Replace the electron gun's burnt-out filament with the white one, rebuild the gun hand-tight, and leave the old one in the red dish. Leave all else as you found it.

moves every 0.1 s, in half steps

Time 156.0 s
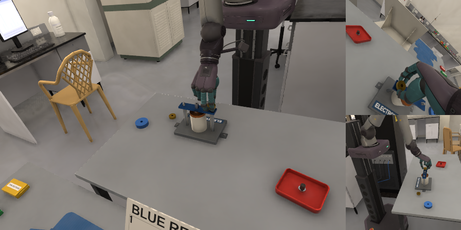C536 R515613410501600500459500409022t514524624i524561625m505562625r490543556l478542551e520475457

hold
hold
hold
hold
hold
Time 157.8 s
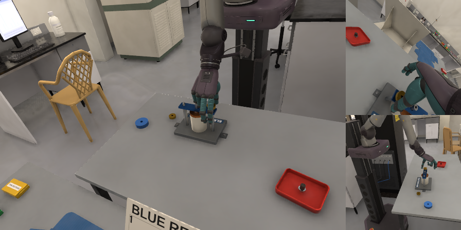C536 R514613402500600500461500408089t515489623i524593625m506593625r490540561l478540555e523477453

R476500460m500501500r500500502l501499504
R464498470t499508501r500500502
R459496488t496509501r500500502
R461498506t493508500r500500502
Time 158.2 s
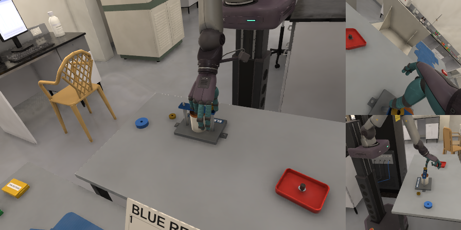C536 R511614395500600501460501408082t523497624i524594625m506594625r490540564l479539559e523479451

R468498525t489507500r500500502
R482500538t489502500
R500500542t493498500
R516500541t496495499
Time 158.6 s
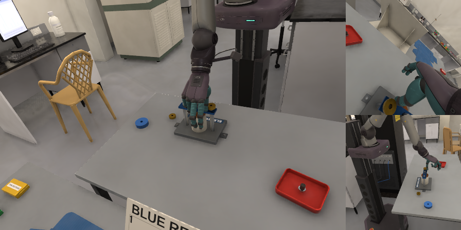C536 R507613398500600500460500408072t512507625i524594625m506594625r490540566l479539559e519479455

R527500534t500492499
R535500522t504489499
R534500503t507489500
R533500485t511492500
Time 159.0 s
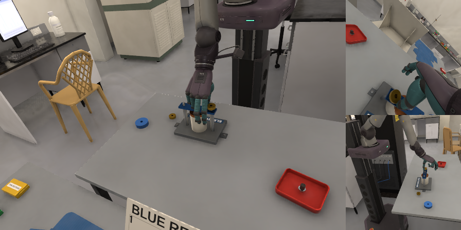C536 R511614403500600500461500408081t505498623i524594625m506594625r490540566l479539559e520478455

R519500470t513497501
R504498460t513502501
R486498459t510506502
R473498468t503509501
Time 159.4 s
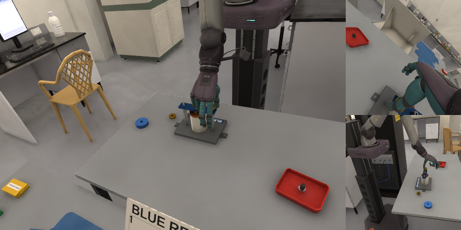C536 R513614399500600501461501408088t520491623i524594625m506594625r490540566l479539559e523479452

R466498487t497510501
R465498505t494509501
R472498522t492505501
R482500536t489502501
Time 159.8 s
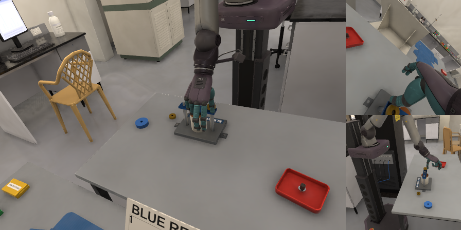C536 R508614396500600500460500408075t524504625i524594625m506594625r490540566l479539559e521479453

R498500542t488498500
R513502545t489493499
R527502538t493488498
R535502525t499484498
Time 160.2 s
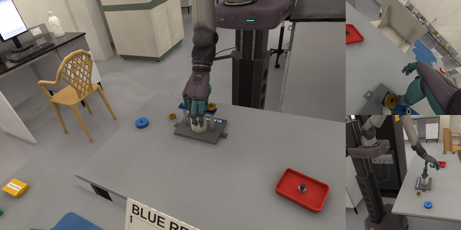C536 R507614401500600500460500408067t509512625i524594625m506594625r490540566l479539559e519478455

R536500503t504484499
R533500485t508488499
R519500470t511495500
R504498462t512500501
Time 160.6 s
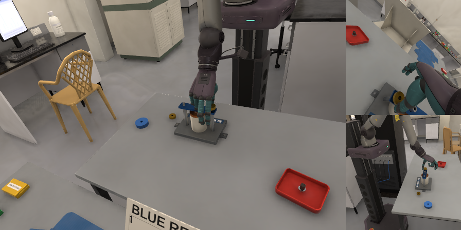C536 R513614402500600501461501408088t507491622i524594625m506594625r490540566l479539559e522478453

R486498461t511505502
R473496466t505509502
R466498485t498511502
R465498503t494510501
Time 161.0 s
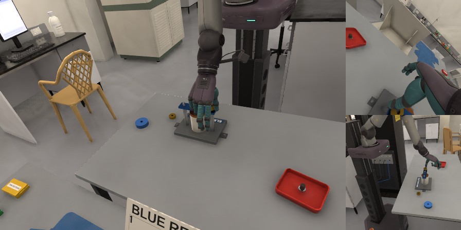C536 R512614395500600501461501408087t524492623i524594625m506594625r490540566l479539559e522480451

R470498522t491509501
R477500533t490506501
R487502532t487501500
Rt487495499
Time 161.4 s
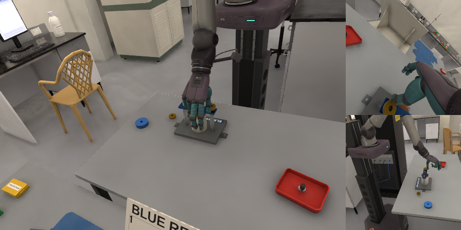C536 R507614398500600500460500408069t520510625i524594625m506594625r490540566l479539559e519479454

Rt489490499
Rt493489499
Rt498491499
Rt501493499
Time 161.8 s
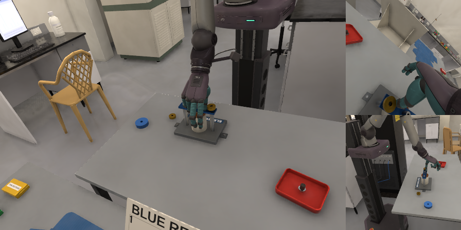C536 R507614399500600500461500408078t508501624i524594625m506594625r490540566l479539559e518479455

Rt504494499
R503500507t505494500
R510500516t506495500
R518500527t507495500
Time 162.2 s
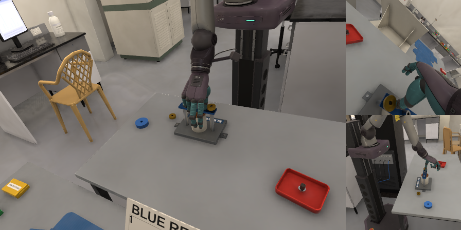C536 R507614400500600500461500408080t508499624i524594625m506594625r490540566l479539559e518479455

R528500527t509496500
R533500519t510496500
R535498499t511498500
R529498482t510501500
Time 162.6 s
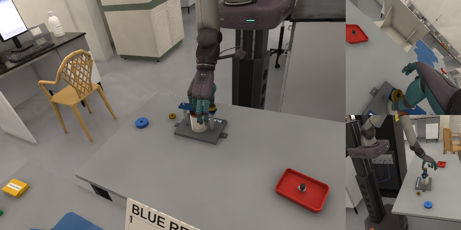C536 R511615403500600501461501408086t514493623i524594625m506594625r490540566l479539559e519478455

R515498468t507504501
R500498462t504505501
R483498463t501507501
R474498472t497507501
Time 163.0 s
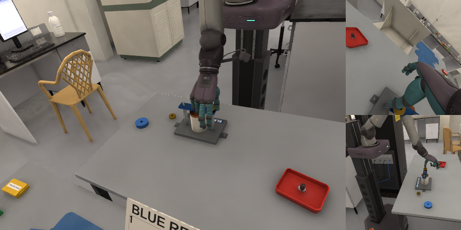C536 R513615397500600501461501408084t523495624i524594625m506594625r490540566l479539559e523479451

R467498489t495507501
R467498507t492504501
R470498522t491503500
R480500535t489500500e468500523
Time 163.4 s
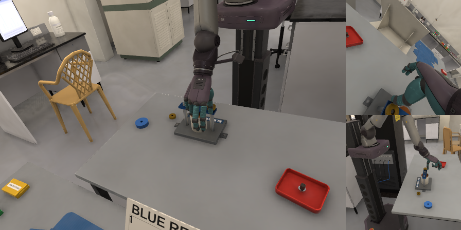C536 R508615396500600500460500408074t522505625i524594625m506594625r490540566l479539559e520480453

R498500542t489496499e476496523
R513500545t491491499
R527500536t496488498
R535502525t501484498
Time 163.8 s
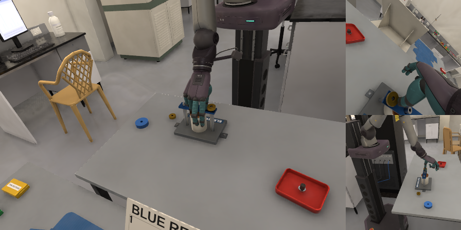C536 R509615402500600500461500408074t505505624i524594625m506594625r490540566l479539559e517479456

R534500503t506486499
R531500484t509491500
R521498467t510497501
R511498455t510502501
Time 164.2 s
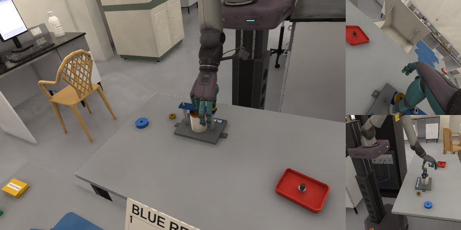C536 R513615401500600501461501408090t511490622i524594625m506594625r490540566l479539559e521479453

R494498448t508506501
R473498453t503509501
R453498479t499508501
R446496506t498505501
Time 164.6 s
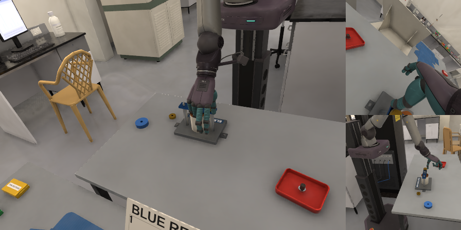C536 R509615393500600501461501408081t519498624i524594625m506594625r490540566l479539559e522481451

R458496534t497502501
R480498550t497501500
R509498550
R526500544
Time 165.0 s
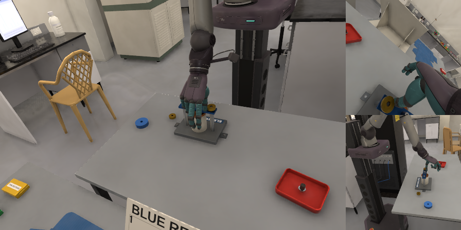C536 R506615400500600500461500408075t513504624i524594625m506594625r490540566l479539559e516480456

R526500528t500496500
R520500515t503494500
R511500506t505494500
Rt507496500
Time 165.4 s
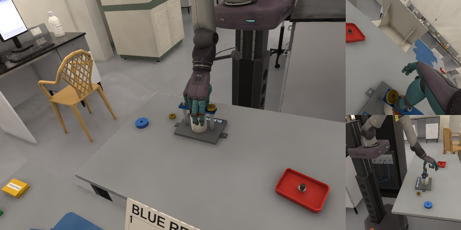C536 R508615403500600500461500408080t510499624i524594625m506594625r490540566l479539559e517479456

Rt508497500
Rt509498500
R508498501t509500500
R518498503t509501501
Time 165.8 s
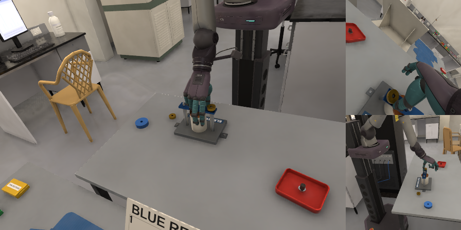C536 R508615403500600500461500408083t513496624i524594625m506594625r490540566l479539559e516479456

R528498500t509502501
R532498491t509504501
R530498476t508506501
R520498461t505507501
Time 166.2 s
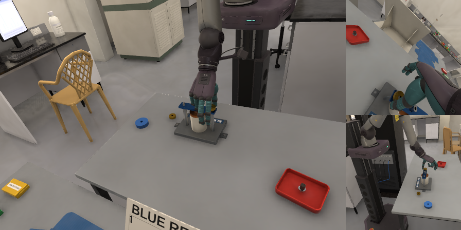C536 R513615401500600500461501408085t521494624i524594625m506594625r490540566l479539559e520479454

R507498453t502509501
R487498452t498508501
R469498463t496505501
R454498485t495500500
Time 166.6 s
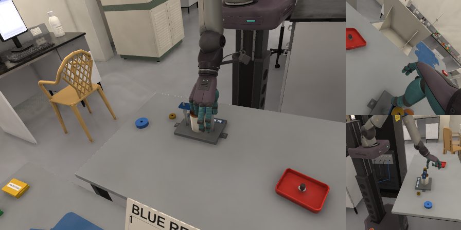C536 R511615393500600501461500408076t519503625i524594625m506594625r490540566l479539559e523480451

R450498513t495497500
R464498537
R486498551
R511498548
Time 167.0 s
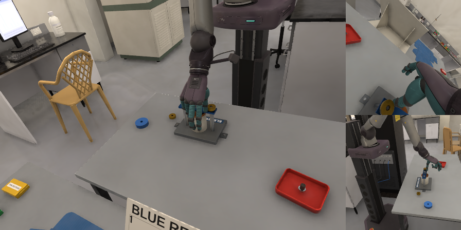C536 R505615397500600500461500408079t515501625i524594625m506594625r490540566l479539559e517480455

R528500541t500499499
R540500528t502495499
R542500515t504493499
R541500498t508491499
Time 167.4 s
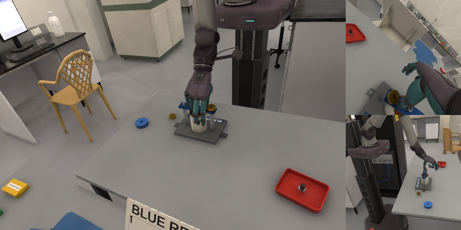C536 R510615403500600500461500408078t505502623i524594625m506594625r490540566l479539559e517479456

R535500481t513491500
R526500463t516496501
R521498455t516501501
R529498466t517507502
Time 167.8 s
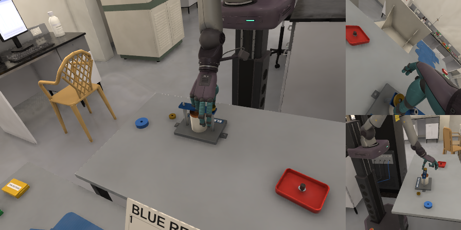C536 R514615399501600501462501408091t515488622i524594625m506594625r490540566l479539559e521479453

R537498485498498500500t518513503
R533500525500484500500t502509501
R518498553500468500500t494503501
R498496568498456500500t492501500
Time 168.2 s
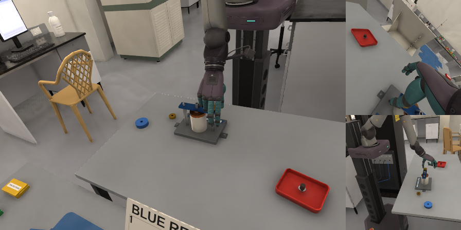C536 R519615402500600501472501404080t520499625i524594625m506594625r490540566l479539559e521479453

R486498567498454500500t494500500
R483498548500454500500t497500500
R486498528500456500500
R488498514500458498500
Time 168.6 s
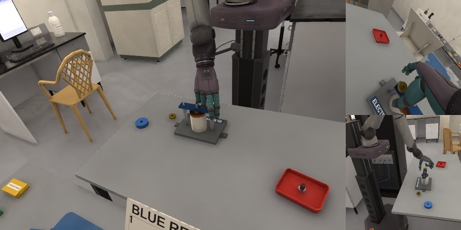C536 R516615409499600501498501400080t515499625i524594625m506594625r490540566l479539559e506480466

R488498510500464498500
R491496507500476500500
hold
hold
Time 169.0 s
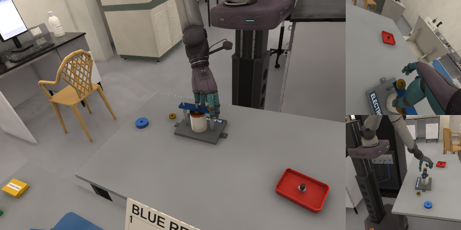C536 R515614410499600501512501401080t515499625i524594625m506594625r490540566l479539559e497484475

hold
hold
R502500500498500498500t500501500i500497500m500498500
Rt500511500i500488500m500488500
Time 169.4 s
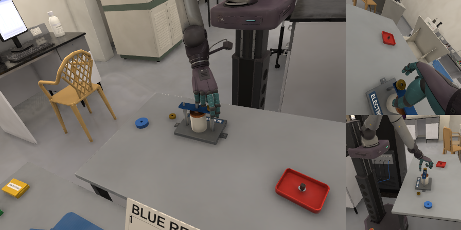C536 R515614410500600500512500401077t515500625i524592625m506593626r490540566l479539559e497484475

Ri500488500
R502498502498500500500t500510500i500488500m500488500
Rt500510500i500488500m500488500
Rt500510500i500488500m500488500
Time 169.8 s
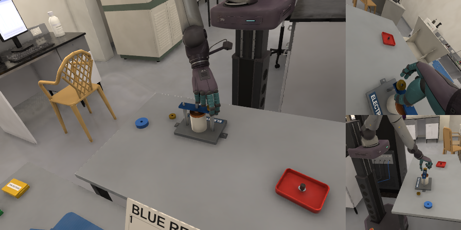C536 R515614410500600500512500401046t515514625i524575626m506576626r490540566l479539559e496484476

Rt500509500i500488500m500487500
Rt500510500i500488500m500487500
Rt500510500i500489500m500488500
Rt500511500i500494500m500494500
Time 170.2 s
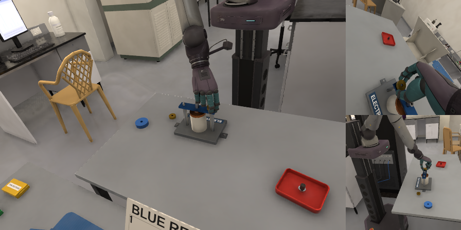C536 R515614410500600499512499401024t515523625i524563626m506563627r490540566l479539559e496484476

Rt500505499i499497499m500497498
R502500502500504500500t501517495i498492497m499492495r500500498l500500498
R502500502500524500500t503528490i497486495m499486493r500500497l501500497
R502500502500550500500t503531488i497484494m499485493
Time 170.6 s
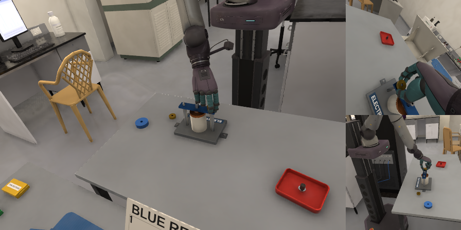C536 R515614410501600499505499400022t515526624i524562626m506563625r490540563l479539557e497484474

R500498502500568500500t503532488i497482494m500483493r500500497l501501497e596462413
R498498502500576502500r500500497
R497498504500578502500t507531488i498484494m499482492l500500498
R497498504502574502500t510531488r500500497l500500498
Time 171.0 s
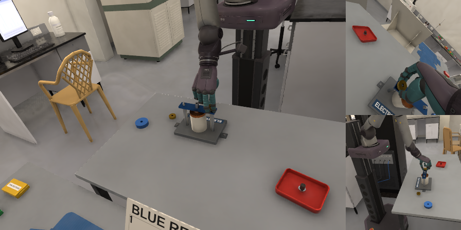C536 R516615410501600499468499405020t508526624i524559625m507563626r490540561l479540555e513478460

R495498503502554502500
Rt515530489i496487495m500481491r500501497l500501498
hold
R497496506500504500500t517531489l500501498
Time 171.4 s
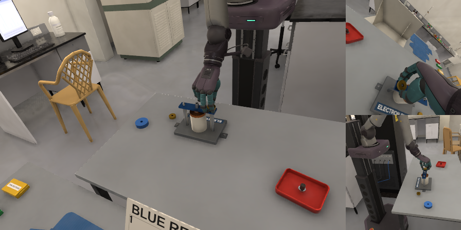C536 R515615410500600499447499415019t508527623i525559625m507563626r490541557l478541552e523477454

Ri496486494m498481491r500501499
R499498504
R499498504500508500500t516531488i495484494r499501499l500501499
R499498504500522500500
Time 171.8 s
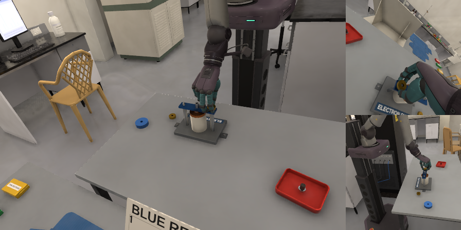C536 R515614410500600499446499416020t510526624i524560626m505562626r490542556l478542551e523477453

R499498504500536500500t516532488r499501499
R497498504500544500500
R497498506500540500500
Rt518533487r500501500
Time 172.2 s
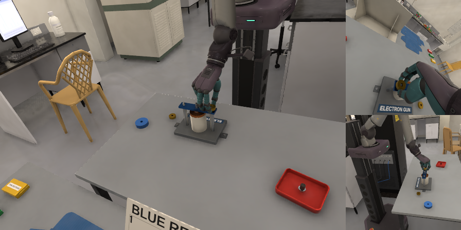C536 R514614410500600499429499430020t512526624i523562626m505559625r489542556l478542551e530477450

Ri497481492m500486493
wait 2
Rt512525492i497485494m501491496
R504496499t504509499i499495499m501497499
Rt500499500i500501500m500501500
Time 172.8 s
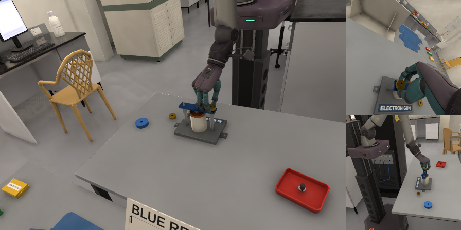C536 R514614411500600499427499432021t512525624i524563626m505560625r490543556l478542551e532477449

R506494499t500497500i500503500m499503500
R504484501500494500500t501495500i500505500m499504500
R499470504500488500500t503486500i500518499m500518500r500498503l501498504
R485454516500482500500t503487500i500516499m501522499r500499503l500499503
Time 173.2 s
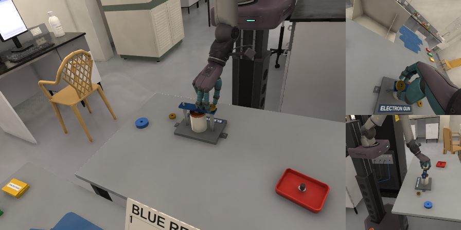C536 R515612410499600499429499430035t512519624i524570626m504567625r490543557l478541551e533475450

R467446529500478500500t502493500i500511499m502515499r500498506l501498506
R440454550500476500500t501500500i500502500m501504500l500499503
R419474567500476498500
R405496579500476498500r500500502l500500502
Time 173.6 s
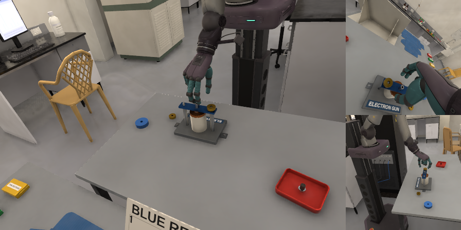C536 R509605415499600499437499422054t514512624i524581626m506582625r490541562l478540556e524468462

R401512582500476498500r500500502e374516608
R403522582500476500500m501499500r500500502
R405532581500476500500r500500502l501500502
R412550574498476500500r500500502
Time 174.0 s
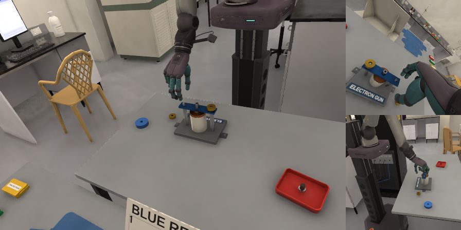C536 R490608430500600500450500413052t514513624i524580626m506580625r490541565l478539558e504472480

R423572565498474500500
R440594551498474500500
R456606538500474500500
R474604524500476500500
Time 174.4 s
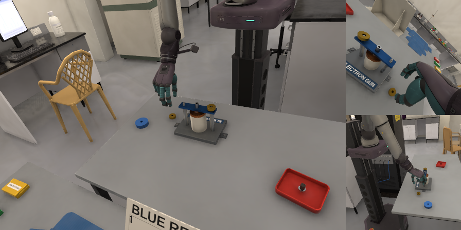C536 R480620439501600500462500408052t514513624i524580626m507580625r490541566l479539560e486488496

R488592514500476502500
R495568507500480502500
R499544504500484502500
R500522502500490500500
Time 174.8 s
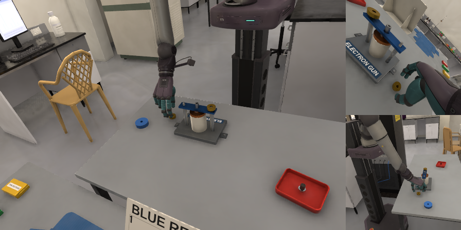C536 R477635441500600500475500403052t514513624i524580626m507580625r490541566l479539560e479502501

hold
hold
hold
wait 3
R504498499
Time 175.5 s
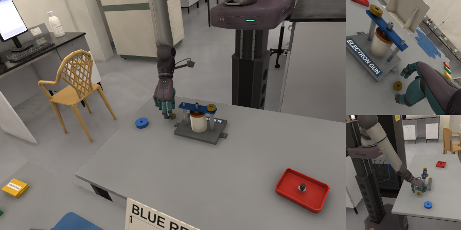C536 R477637441500600500477500403052t514513624i524580626m507580625r490541566l479539560e478504503

hold
hold
R504498501
hold
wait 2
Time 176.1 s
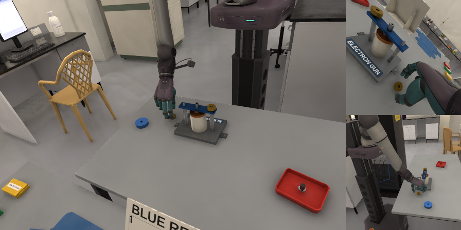C536 R477636441500600500477500403052t514513624i524580626m507580625r490541566l479539560e478503502

R502512502t501505500i500495500m500495500
R500524502
R500530502t500505500i500495500m500495500
R500524502t500504500i500494500m500495500
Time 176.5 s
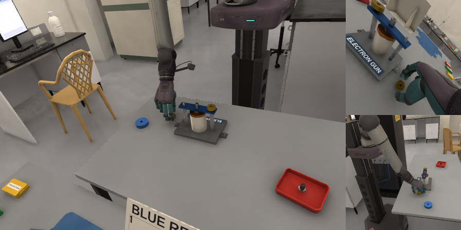C536 R477640441500600500477500403042t515518625i524575626m507575625r490541566l479539560e477506502

R502514502t500504500i500494500m500495500
Rt500504500i500494500m500495500
Rt500504500i500493500m500495500
R502500500t500505500i500494500m500495500
